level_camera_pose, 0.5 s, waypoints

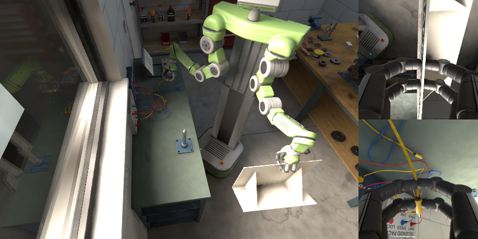R -99 1059 1269, -23 88 -42, 89 2 -45, 0, tips 17 -5 128, 18 4 128, -18 10 128, -18 -10 128. L 543 969 465, 0 100 -1, 10 -1 -100, 0, tips 18 13 129, 18 -2 128, -18 -2 129, -18 13 129. Base. Camera 1250, -1 78 63, 100 1 0
R475765567477588458589502455000t500500500i500500500m500500500r500500500 L636742366500600499510499400000t500500500i500500500m500500500r500500500 B500500500

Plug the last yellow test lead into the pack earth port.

R472728570438576480531501405000t501518485i500472475m500471477r500529477 Lt500489493i500516486m500516487r500482487
